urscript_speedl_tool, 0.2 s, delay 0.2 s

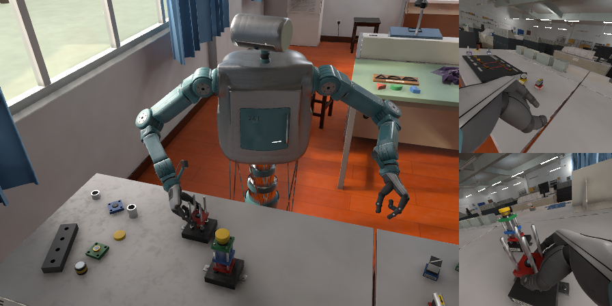R -148 897 962, 78 56 -27, -33 0 -94, 32, tips 14 16 124, 15 80 125, 6 45 63. L 480 836 889, -58 62 -53, -67 0 74, 11, tips 15 -28 124, 15 -66 125, 6 -44 74. Base. Camera 1770, -2 55 84, 100 4 0

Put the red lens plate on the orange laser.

speedl(in_tool([-0.027, 0.001, 0.019, 0.00, 0.00, 0.00]), a=5) # right
rq_move(210) # right
set_thumb([0.000, 0.000, 0.000]) # right
set_index([0.000, 0.000, 0.000]) # right
set_middle([0.000, 0.000, 0.000]) # right
speedl(in_tool([0.000, 0.000, 0.000, 0.00, 0.00, 0.00]), a=5) # left
rq_move(223) # left
set_thumb([0.000, 0.000, 0.000]) # left
set_index([0.000, 0.000, 0.000]) # left
set_middle([0.000, 0.000, 0.000]) # left
set_base([0.000, 0.000, 0.00])
